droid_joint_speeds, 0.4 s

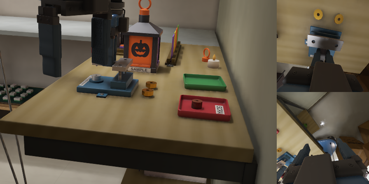R joints -16 26 81 0 -107 16, 570 -79 157, 0 0 -100, 0 -100 0, 94. L joints 5 -9 111 0 -103 20, 379 241 76, 0 0 -100, 42 -91 0, 19. Torso joints 747. Camera 933 -463 280, -52 80 -31, 83 56 5

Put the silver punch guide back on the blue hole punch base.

[0.00, 0.00, 0.00, 0.00, 0.00, 0.00, 0.00, 0.00, 0.00, -0.04, 0.00, 0.04, 0.00, 0.88, 0.000]
